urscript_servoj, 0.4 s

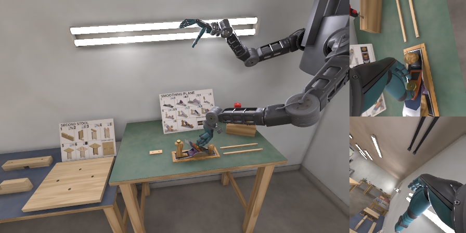R joints 67 -2 -43 79 1 -45 37, 720 127 651, 75 35 -57, 52 24 82, 96, tips 15 -12 123, 21 106 124, 4 106 125, -13 107 122. L joints 38 40 -55 70 -119 54 70, 613 319 80, 63 29 -72, 33 74 59, 32, tips 15 -23 124, 24 -70 125, 6 -71 125, -10 -40 65. Torso joints 600. Base. Camera 500 1078 680, 28 -83 -47, -95 -29 -5
servoj([1.1647, -0.0390, -0.7536, 1.3701, 0.0198, -0.7842, 0.6527]) # right
rq_move(0) # right
set_thumb([0.015, -0.012, 0.123]) # right
set_index([0.021, 0.106, 0.124]) # right
set_middle([0.004, 0.106, 0.125]) # right
set_ring([-0.013, 0.107, 0.122]) # right
servoj([0.6654, 0.6976, -0.9631, 1.2281, -2.0794, 0.9370, 1.2245]) # left
rq_move(170) # left
set_thumb([0.015, -0.023, 0.124]) # left
set_index([0.024, -0.070, 0.125]) # left
set_middle([0.006, -0.071, 0.125]) # left
set_ring([-0.010, -0.040, 0.065]) # left
set_torso([0.600])
set_base([0.000, 0.000, 0.0000])

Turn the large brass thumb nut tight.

servoj([1.1670, -0.0388, -0.7532, 1.3698, 0.0212, -0.7861, 0.6516]) # right
servoj([0.3070, 0.7151, -0.6369, 1.3569, -2.0933, 0.3815, 1.7624]) # left
rq_move(168) # left
set_thumb([0.015, -0.022, 0.124]) # left
set_index([0.024, -0.071, 0.125]) # left
set_middle([0.006, -0.070, 0.125]) # left
set_ring([-0.010, -0.040, 0.066]) # left
set_torso([0.599])
set_base([0.000, 0.000, 0.0001])
